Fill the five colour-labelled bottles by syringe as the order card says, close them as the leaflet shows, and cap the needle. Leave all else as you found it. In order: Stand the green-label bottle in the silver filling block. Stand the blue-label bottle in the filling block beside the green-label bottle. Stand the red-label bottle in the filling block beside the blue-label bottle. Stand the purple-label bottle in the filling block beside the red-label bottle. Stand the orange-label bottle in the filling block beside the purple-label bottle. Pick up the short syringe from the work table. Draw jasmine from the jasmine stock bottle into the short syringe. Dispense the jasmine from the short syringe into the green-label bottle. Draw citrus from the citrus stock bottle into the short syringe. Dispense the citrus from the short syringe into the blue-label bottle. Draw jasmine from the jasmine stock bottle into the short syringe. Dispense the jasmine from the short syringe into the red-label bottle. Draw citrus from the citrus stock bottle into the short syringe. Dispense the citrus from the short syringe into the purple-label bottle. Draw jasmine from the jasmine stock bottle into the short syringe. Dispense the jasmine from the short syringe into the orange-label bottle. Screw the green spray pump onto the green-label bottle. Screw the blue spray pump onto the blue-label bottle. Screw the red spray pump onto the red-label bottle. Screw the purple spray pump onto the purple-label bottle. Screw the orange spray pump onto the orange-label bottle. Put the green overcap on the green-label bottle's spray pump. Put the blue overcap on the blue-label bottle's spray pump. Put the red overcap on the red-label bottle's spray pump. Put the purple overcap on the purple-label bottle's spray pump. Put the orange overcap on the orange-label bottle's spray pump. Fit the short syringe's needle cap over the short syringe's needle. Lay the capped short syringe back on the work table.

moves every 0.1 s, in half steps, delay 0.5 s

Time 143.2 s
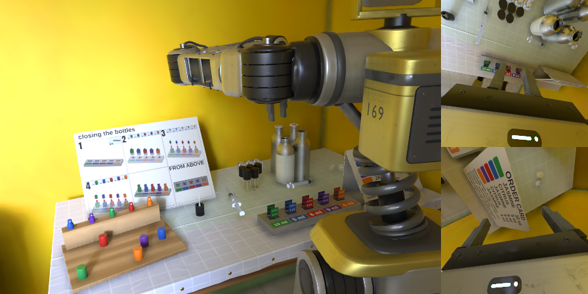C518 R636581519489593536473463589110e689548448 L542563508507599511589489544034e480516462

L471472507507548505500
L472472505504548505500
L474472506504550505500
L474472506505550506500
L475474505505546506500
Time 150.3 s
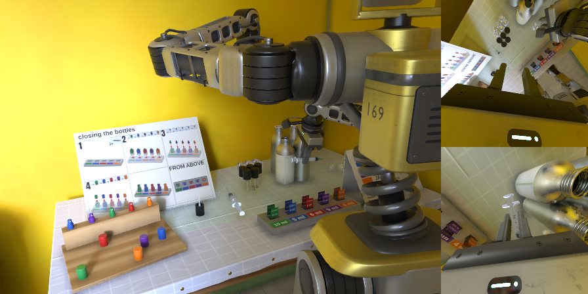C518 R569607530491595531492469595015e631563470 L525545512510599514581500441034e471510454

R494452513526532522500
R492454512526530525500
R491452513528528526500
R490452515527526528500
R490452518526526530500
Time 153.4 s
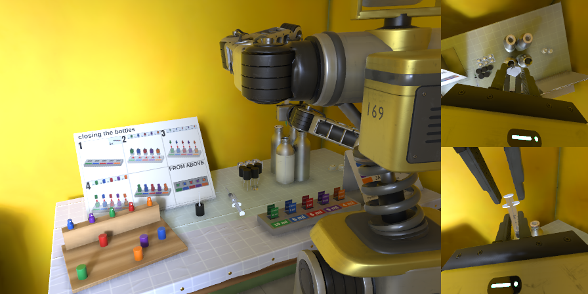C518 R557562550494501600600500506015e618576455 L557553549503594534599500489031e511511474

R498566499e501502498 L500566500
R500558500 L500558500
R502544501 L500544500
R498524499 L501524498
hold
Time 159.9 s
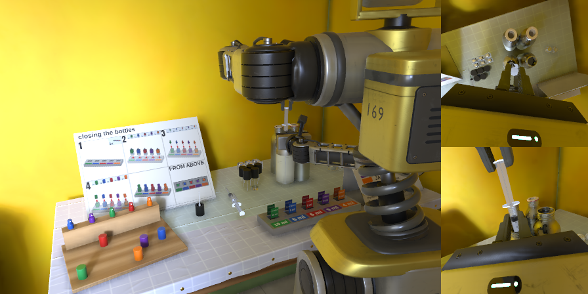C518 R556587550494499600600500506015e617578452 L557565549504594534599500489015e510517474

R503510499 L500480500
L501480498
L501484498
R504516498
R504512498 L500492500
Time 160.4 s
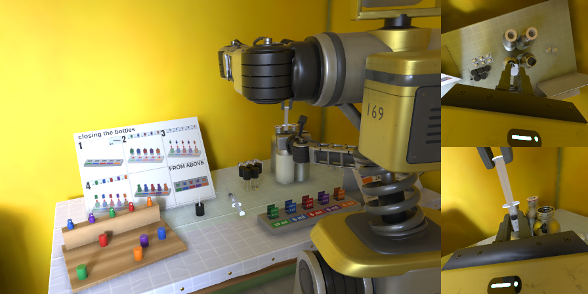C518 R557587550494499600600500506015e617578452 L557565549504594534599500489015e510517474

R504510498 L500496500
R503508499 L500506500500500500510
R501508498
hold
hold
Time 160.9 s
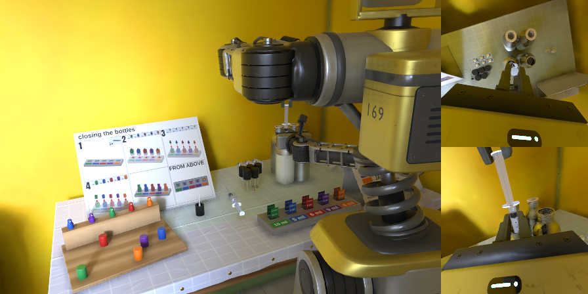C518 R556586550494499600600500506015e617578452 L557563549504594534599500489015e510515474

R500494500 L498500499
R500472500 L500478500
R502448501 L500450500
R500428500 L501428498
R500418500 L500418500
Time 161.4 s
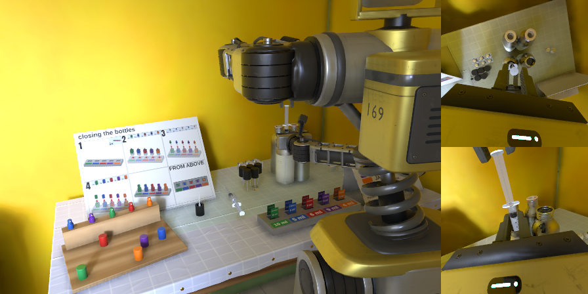C518 R557587550494501600600500506015e618578452 L557563549504594534599500489025e510516474

R498414499e503490514 L500416500
R497420491500498500500 L497422491499502502500
R487454459500488500500 L488454458494504501500
R477490424500480500500 L477490424490508500500
R471516405503476499500 L471518405487510501500
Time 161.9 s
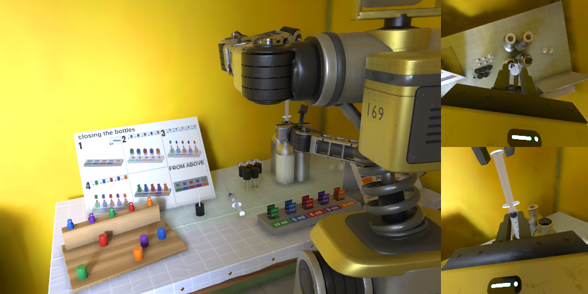C518 R557577550494501600600500506015e619578452 L557553549504594534599500489025e511511473

R468526401503474499500e543528454 L471530398486510503500
R468530398500472500500e544524457 L470534395485510504500
R468530398500472500500e539522457 L469534394483510503500
R469532396500474500500e538518456 L469534394484510501500
R468532398500474500500e535514459 L469532394486510503500
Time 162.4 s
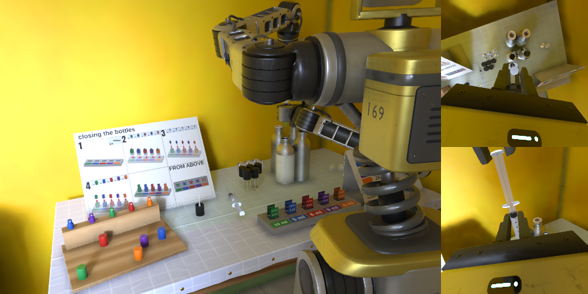C518 R554562541486501599599500514015e622580451 L555538540505595531599500486025e505503471

R468530398502472501500e533512459 L470532395485510504500
R467530395502472501500e532510461 L470534395483510503500
R469532396500472500500 L470532395485510504500
R468532401500474500500 L469532396485510504500
R472532410500476500500e522498493 L472536406485508504500
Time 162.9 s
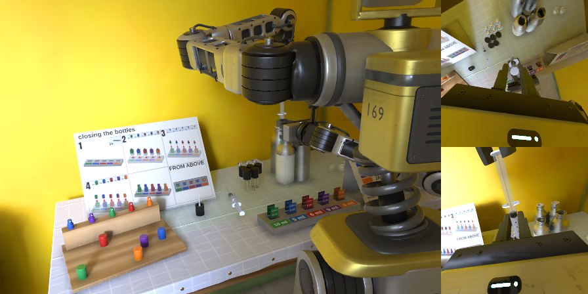C518 R546569513461501592592500539015e633586438 L546546512504598518597500476025e484508464

R477536424500480500500e521492519 L477540421488508504500
R486542454500486500500e515494517 L486544449
R493542478e508496513 L494542477496502502500
R497526493e502498511 L498526492
L499508497
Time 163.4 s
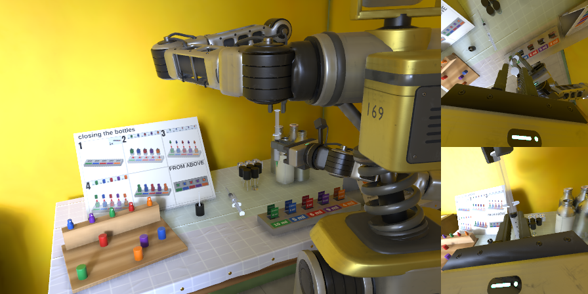C518 R537578485439500580580500561015e640589427 L538554484502600506594500467025e471512455

hold
L500500500
R500502500 L502502501
R499514502 L499516502
R499528502 L499528502498500499497
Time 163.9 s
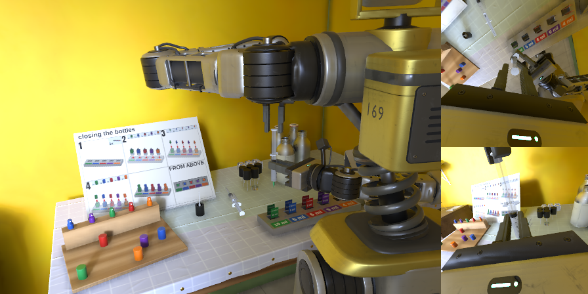C518 R534587473431500573573500569015e644588431 L534564472499600500593501464025e466517450

R498532499 L499532502
R498530499 L500530500
R500518500498498499500 L500518500
hold
R502500501500500500500
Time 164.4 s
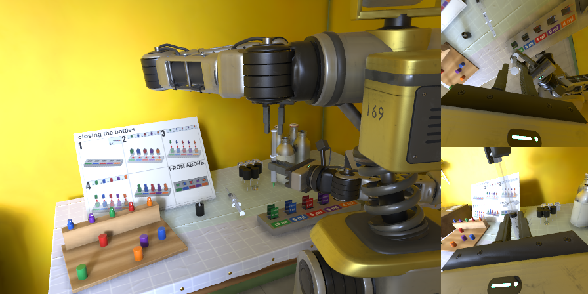C518 R534589473431500573573500569015e643588431 L534566472500600500593501464025e466518450

L500500500500500500486
hold
hold
hold
R500498500
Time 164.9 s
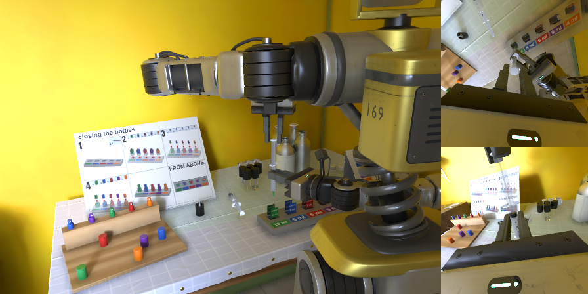C518 R533594473431501572572500569015e643588430 L534571472500600500593500463022e466521450

R500496500 L500504500
R500494500 L500508500
L500512500
R497492501 L498514499
L499514497
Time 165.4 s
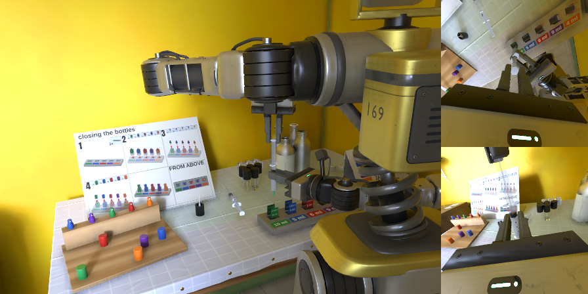C518 R533595473431501572572500569015e643588430 L534571472500600500593500463015e466521450

L499514497
L501514498
L501514498
L501516498
hold
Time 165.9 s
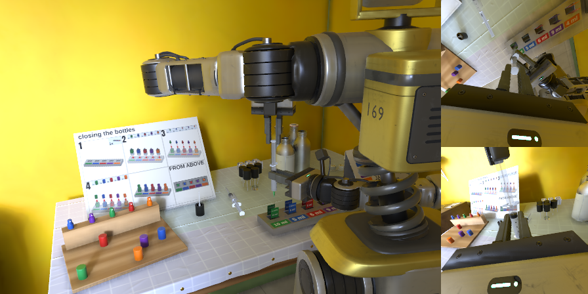C518 R534595473431502572572500569015e643588430 L534572472500600500593500463015e466521450

L501516498
hold
L501516498
hold
L501516498
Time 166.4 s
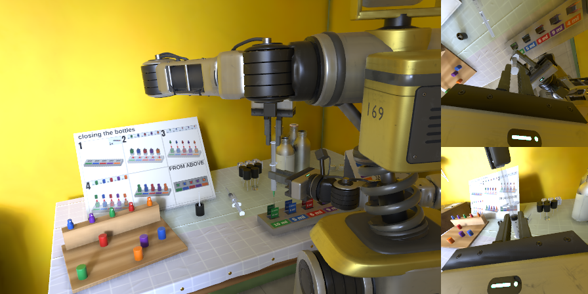C518 R533594473431502572572500569015e643588430 L534573472500600500593500463015e466522450

hold
L501516498
hold
L501514498
L501516498
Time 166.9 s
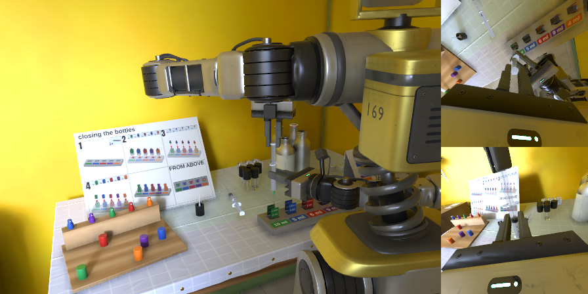C518 R533594473431502572572500569015e643588430 L534574472500600500593500463015e466522450

hold
L499514497
L499514497
L501514498
L501514498
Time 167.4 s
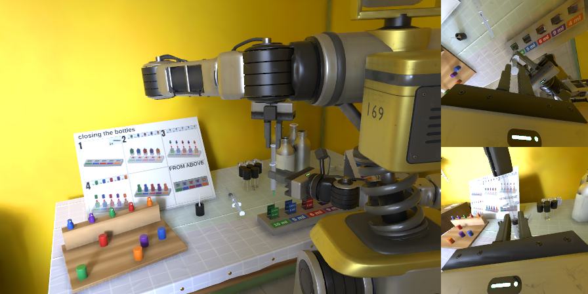C518 R533594473431502572572500569015e643588430 L534575472500600500593500463015e466523449

L501514498
L501514498
L501514498
L501514498
L501514498
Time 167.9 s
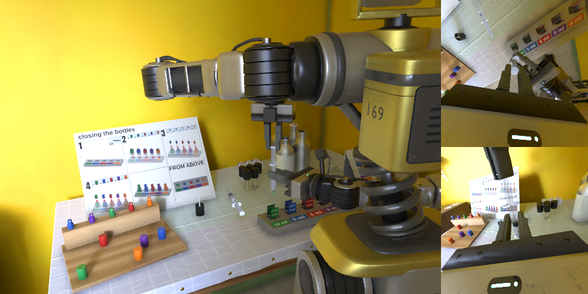C518 R533594473431502572572500569015e643588430 L534577472500600500593500463015e466523449

L501514498
L501514498
L501514498
L501514498
L501514498
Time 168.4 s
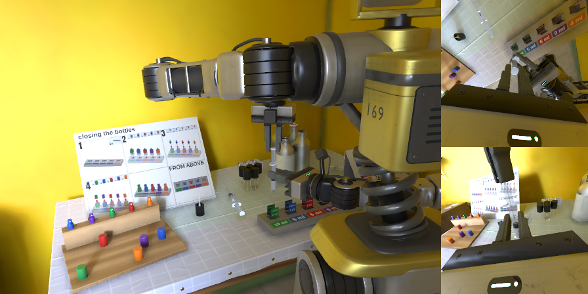C518 R533594473431502572572500569015e643588430 L534578472500600500593500463015e466524449

L501514498
L501514498
L501514498
L501514498
L501514498
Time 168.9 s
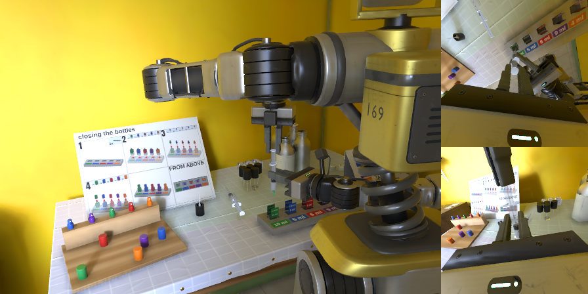C518 R533594473431502572572500569015e643588430 L534579472500600500593500463015e466525449

L501514498
L501514498
L501514498
L501514498
L501514498
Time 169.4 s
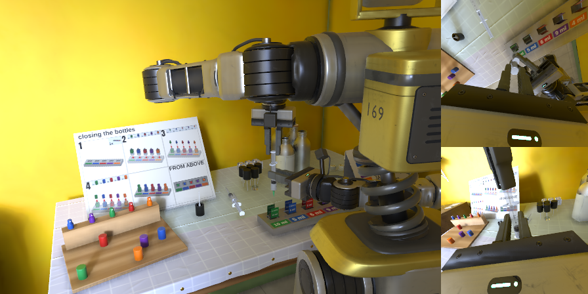C518 R533594473431502572572500569015e643588430 L534580472500600500593500463015e466525449

L501514498
hold
hold
hold
R500496500
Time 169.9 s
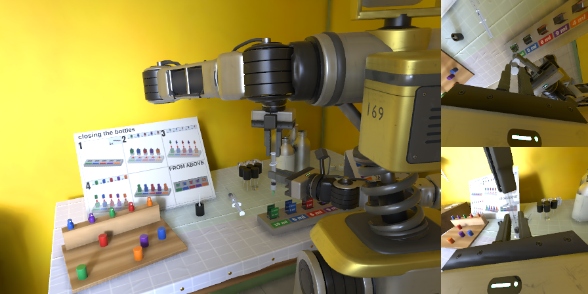C518 R533594473431502572572500569015e643588430 L534581472500600500593500463015e466526449

hold
L501510498
L499514497
L499518497
L499518497
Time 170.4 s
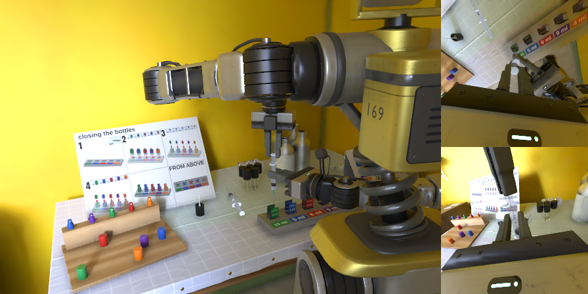C518 R533594473431502572572500569015e643588430 L534582472500600500593500463015e466526449

hold
L500514500
L500514500
hold
L499514497
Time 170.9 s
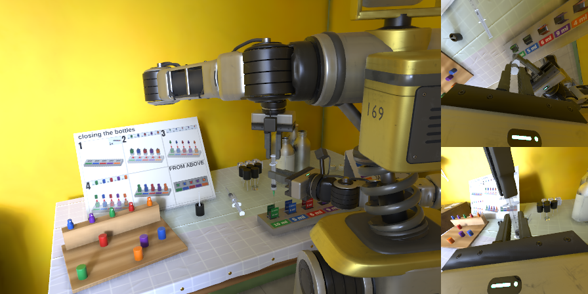C518 R533594473431502572572500569015e643588430 L534583472500600500593500463015e466527449

L499514497
hold
R500496500 L501512498
hold
hold
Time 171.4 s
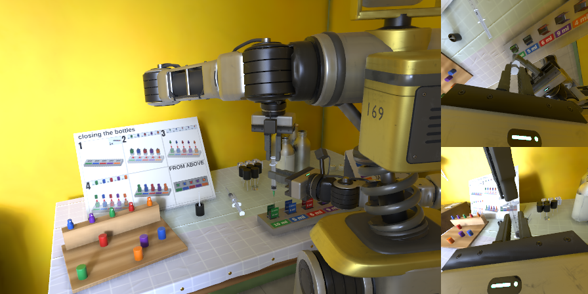C518 R533594473431502572572500569015e643588430 L534584472500600500593500463015e466527449

R498496499
L498508499
L498506499
R500498500 L500504500
R500500500 L501502498500500500510
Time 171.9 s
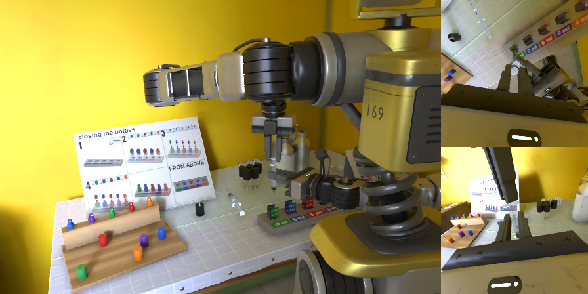C518 R533594473431502572572500569015e643588430 L534585472500600500593500463015e466527449

hold
R503508499
hold
R502498501 L500492500
R500474500 L500470500
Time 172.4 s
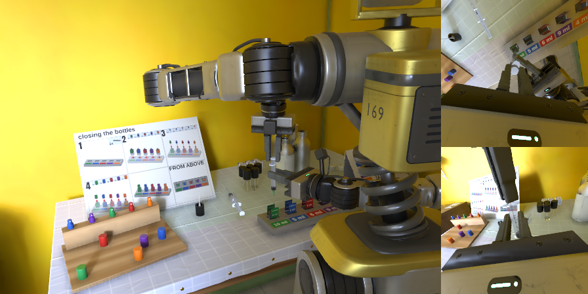C518 R533594473431502572572500569015e643588430 L534585472500600500593500463015e466527449

R504452505500502500500 L503450507
R511442522500506500500 L510442524504498498500
R521444544500510500500e504492522 L522442546509496497500
R531452567500516500500e504490529 L531452567512494496500
R540462583500520500500e504490529 L540462583513492495500
